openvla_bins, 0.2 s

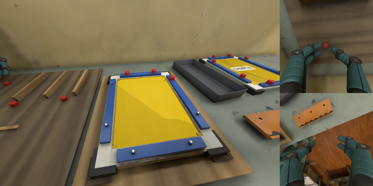R 464 -3 67, 0 75 66, 98 13 -15, 60, tips 0 -39 145, 12 38 146, -12 38 146. L -558 -70 362, 0 74 67, 4 67 -74, 24, tips 0 21 146, 12 -20 146, -12 -20 147. Base. Head 12 41. Camera 246, 0 -75 -66

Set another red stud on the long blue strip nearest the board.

128 128 128 128 128 128 121 128 128 128 128 128 128 128 128 128 127 128 129 128 128 128 49 128 128 128 128 128 128 128 128 128 128 128 128 128 128
